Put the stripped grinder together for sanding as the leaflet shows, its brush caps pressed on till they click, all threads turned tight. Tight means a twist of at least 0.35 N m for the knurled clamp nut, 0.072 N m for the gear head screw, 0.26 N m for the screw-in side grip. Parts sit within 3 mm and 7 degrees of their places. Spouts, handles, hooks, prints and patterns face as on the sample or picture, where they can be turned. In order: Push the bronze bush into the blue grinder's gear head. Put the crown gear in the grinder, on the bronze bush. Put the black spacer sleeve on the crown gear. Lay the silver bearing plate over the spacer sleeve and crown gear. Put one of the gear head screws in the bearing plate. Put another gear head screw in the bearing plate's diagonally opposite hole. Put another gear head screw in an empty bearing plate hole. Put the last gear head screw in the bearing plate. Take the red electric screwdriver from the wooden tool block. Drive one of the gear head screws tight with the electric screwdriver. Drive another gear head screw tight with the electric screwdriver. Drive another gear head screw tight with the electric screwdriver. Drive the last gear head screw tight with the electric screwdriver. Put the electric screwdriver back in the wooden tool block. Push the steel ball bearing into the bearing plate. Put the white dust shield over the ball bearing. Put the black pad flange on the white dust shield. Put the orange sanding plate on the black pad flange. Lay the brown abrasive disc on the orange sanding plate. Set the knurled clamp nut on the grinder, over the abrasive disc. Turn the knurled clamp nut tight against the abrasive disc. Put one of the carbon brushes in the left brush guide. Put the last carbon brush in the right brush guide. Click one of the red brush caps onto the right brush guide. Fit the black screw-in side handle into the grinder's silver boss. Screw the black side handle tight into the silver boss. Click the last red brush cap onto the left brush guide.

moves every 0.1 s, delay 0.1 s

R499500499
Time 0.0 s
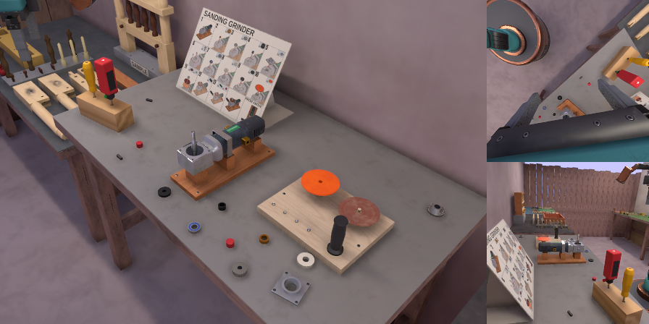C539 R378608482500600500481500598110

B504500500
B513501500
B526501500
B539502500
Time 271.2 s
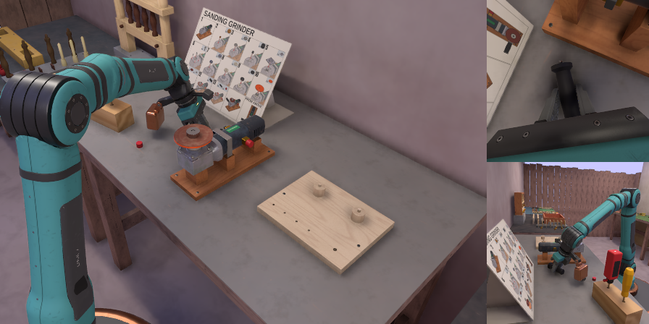C539 R472703528542591492482500402030

R499493499
R499480499
R492467495500506500500
R482458488501517501500
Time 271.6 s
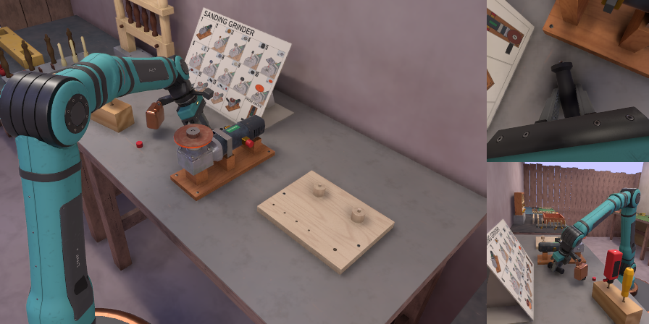C539 R472701528542591492482500402030

R467460479501528501500
R455467470501536502500
R448478461500539502500
R447487454500539502500
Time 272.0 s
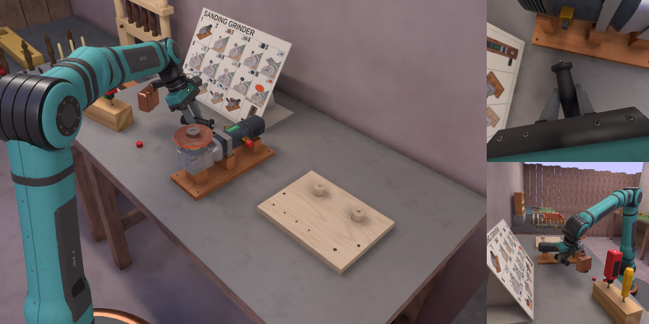C539 R463688523537591483457501410030

R454494449500531501500
R468498446500519501500
R485501449
R502501456
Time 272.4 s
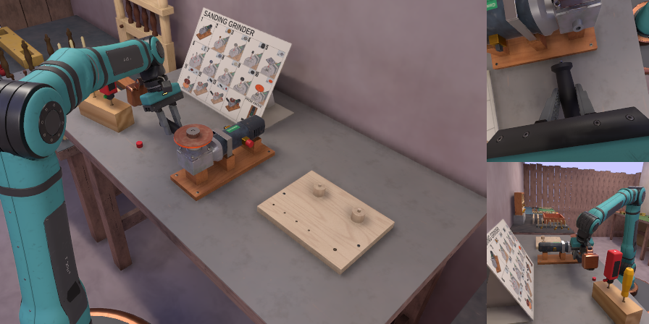C539 R448685507528592472427500431030

R510501469
R509500482
R504500492
hold
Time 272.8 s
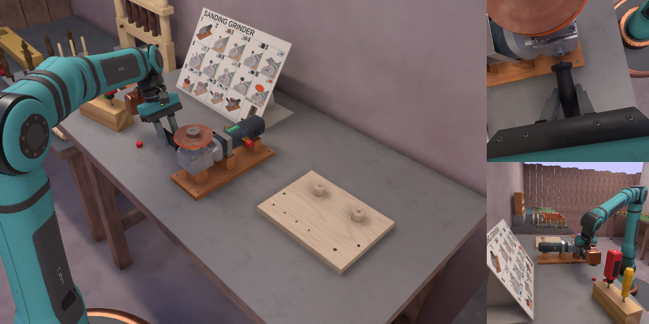C539 R450686495526592471426500433030

hold
hold
R501499497
R502498495
R503498494
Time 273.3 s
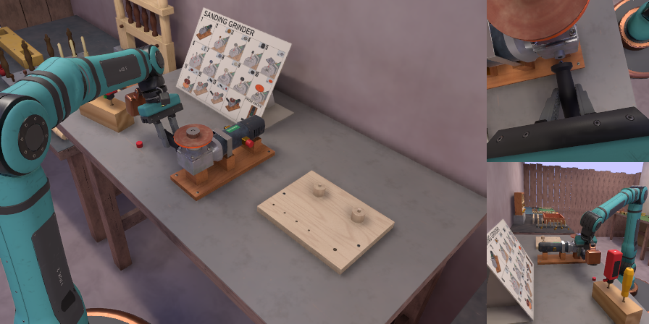C539 R450686495526592471426500433030

R503498495
R503499495
R503500495
R499499499
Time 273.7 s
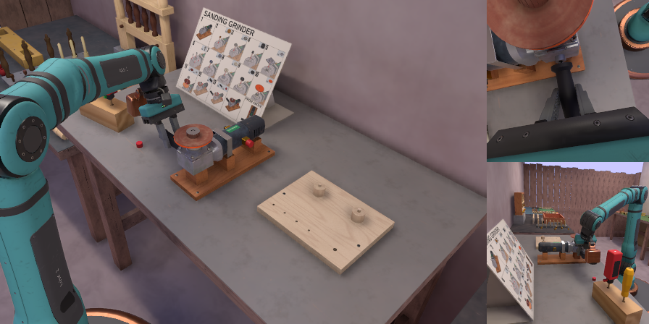C539 R451685493526592471426500433030

R499500499
hold
hold
hold
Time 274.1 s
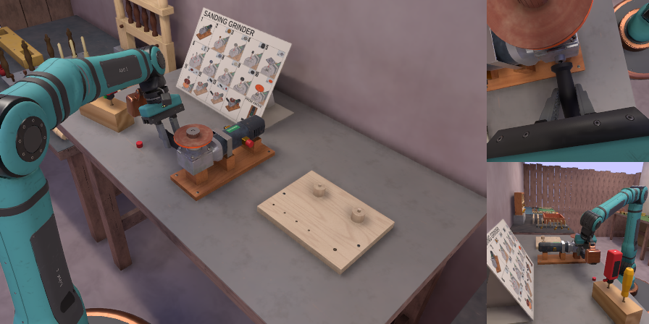C539 R451685493526592471426500433030

hold
R498499502
R496499504
R495499504
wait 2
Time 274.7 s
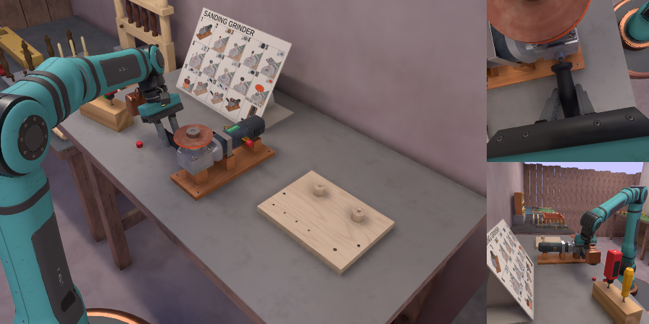C539 R450685495526592471426500433030

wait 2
R501500498
R502500496
R503500495
R503499494
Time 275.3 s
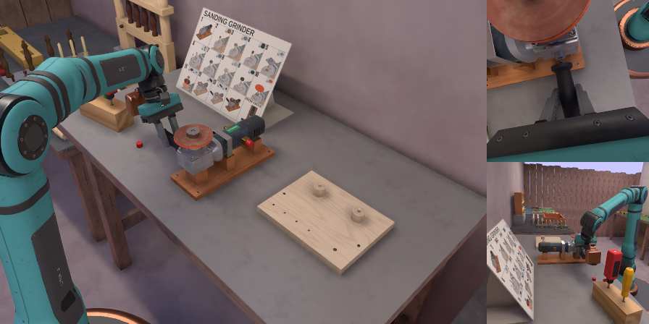C539 R450685494526592471426500433030

R503499495
R503499495
R499499499
hold
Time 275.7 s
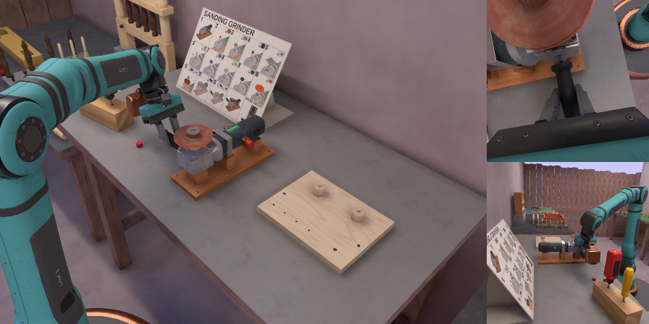C539 R451685493526592471426500433030

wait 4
R500500499
hold
R501500498
hold
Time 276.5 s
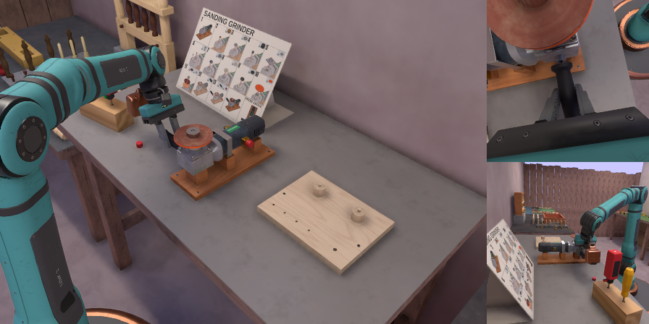C539 R451685493526592471426500433030

R501499497
hold
hold
R501500498
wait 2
R501499498
hold
R501498497
R500499497
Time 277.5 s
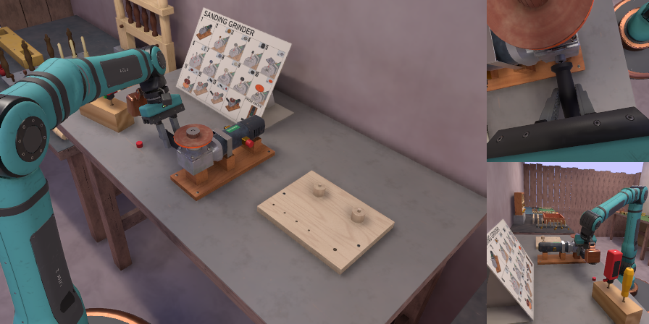C539 R451685493526592471426500433030

R500500496
hold
R500501497
hold
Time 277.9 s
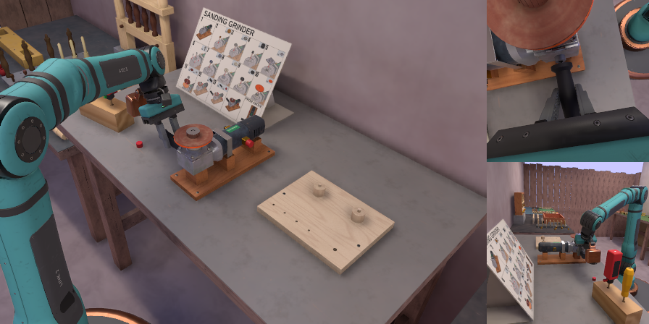C539 R451685493526592472426500432030

hold
R499499498
R500499498
R500499497
R501499497
hold
R501499497500501500500
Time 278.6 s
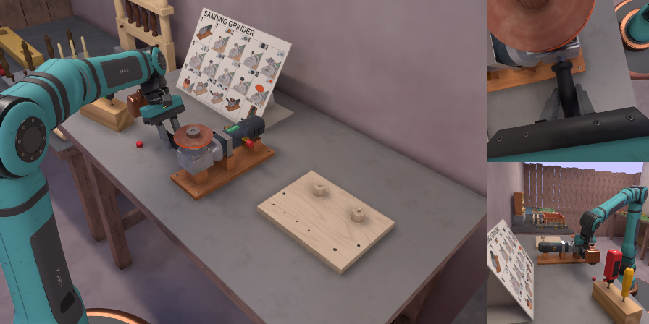C539 R451686493526592471426500433030

R502499496
hold
R501500497
R501500497501500499500
hold
R501499498
R501499498500500500500
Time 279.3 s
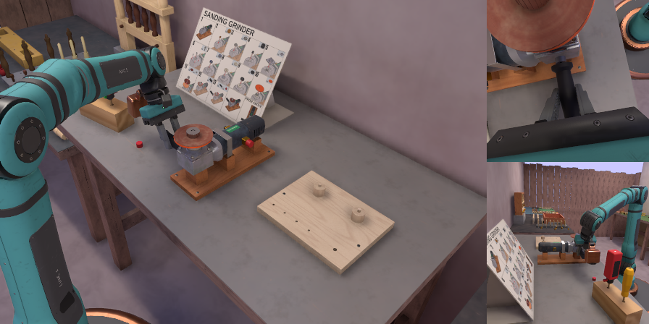C539 R451686493527592472426501433030

hold
R501499497
R500500497
hold
hold
R501500498
R501501498
hold
R502501499
R502500499
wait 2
R503499499
R502498499
hold
R502498498
R501497498
hold
R501497497
R500498497
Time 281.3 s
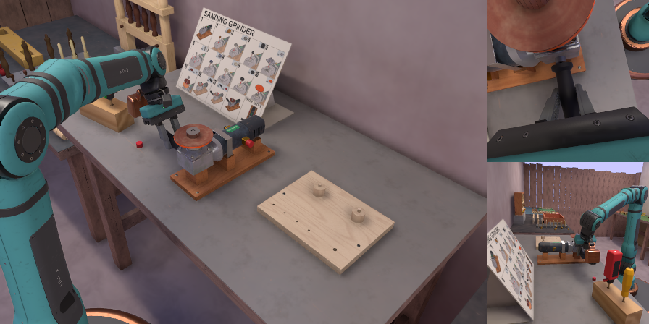C539 R451686493526592471426501433030

hold
R499498496
hold
R500500497
R499499499500500500500
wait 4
R499499498501500499500
R500499499505500495500
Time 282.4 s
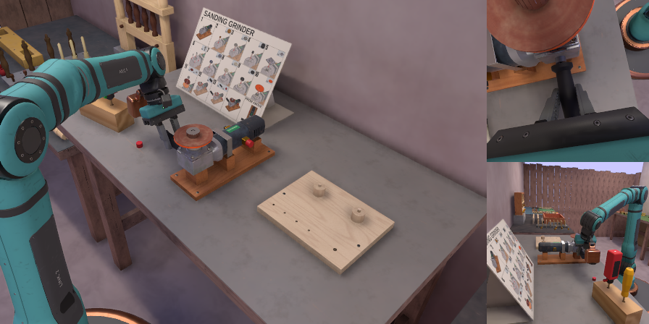C539 R451686493527592472426501433030

R500499499509500490500
R500499499512500487500
R500499499514500486500
R500499499514500485500
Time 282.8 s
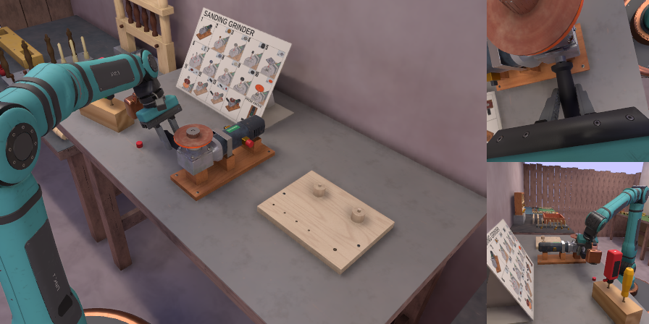C539 R452686493539590483427519434030

R500499499514500485500
R500499499514500485500
R500498499513500486500
R499499499509500490500
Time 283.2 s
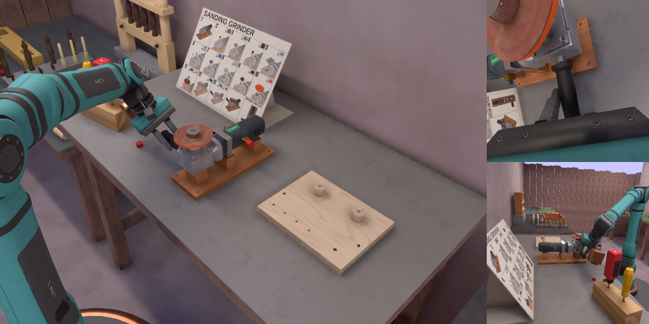C539 R452685494554584497433542439030

hold
hold
hold
R499499498
hold
hold
R498499499
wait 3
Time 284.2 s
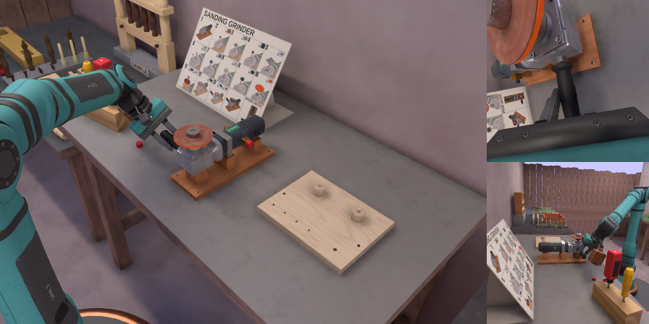C539 R452685494558581500435547441030

R497499500
hold
hold
R499499499
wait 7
R499500499500500500516
hold
hold
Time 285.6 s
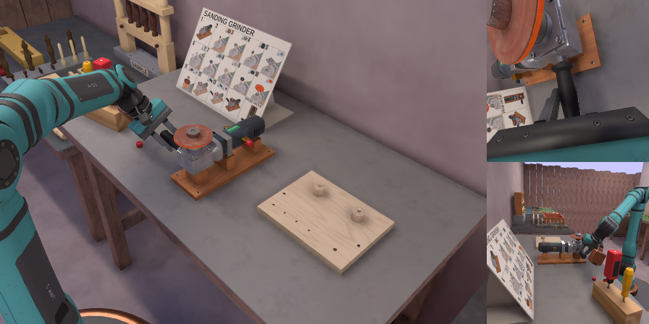C539 R452685494558581500435547441042

hold
hold
R499499500497500502500
R498499500493501505500
R498499499488501508500
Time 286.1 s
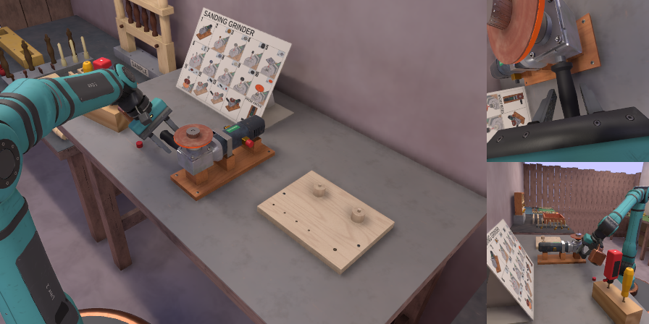C539 R452685494557582499434545440046

R498500498484501510500
R498500497482501512500
R499499497482502512500
R499499497482502512500
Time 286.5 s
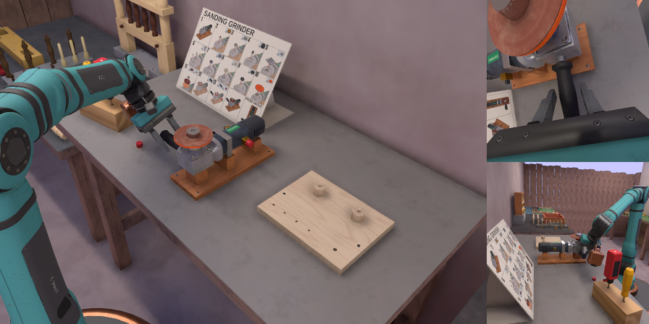C539 R452685493546587481429523434046

R499498497483502511500
R499498497486501510500
R500498498489501507500
hold
